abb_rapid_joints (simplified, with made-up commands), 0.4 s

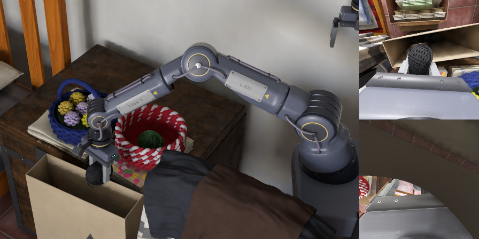R joints -44 42 -7 77 -11 74 43, 440 67 1013, 0 0 -100, 0 -100 0, 110. L joints 76 54 -32 52 27 57 42, 52 789 740, -7 2 -100, 60 80 -2, 41. Torso joints 478. Camera -1143 495 2038, 75 4 -66, 9 -99 4
T_ROB_R: MoveAbsJ [-44.3,41.5,-6.7,77.4,-11.4,74.4,43.0], v10, fine, tool0;
T_ROB_R: g_MoveTo 110.0;
T_ROB_L: MoveAbsJ [75.9,54.4,-32.3,52.4,26.8,57.2,42.2], v10, fine, tool0;
T_ROB_L: g_MoveTo 41.3;
Set_torso [478.2];

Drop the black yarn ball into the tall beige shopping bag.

T_ROB_L: MoveAbsJ [78.5,66.3,-32.1,43.8,29.5,54.3,51.8], v300, fine, tool0;
T_ROB_L: g_MoveTo 41.0;
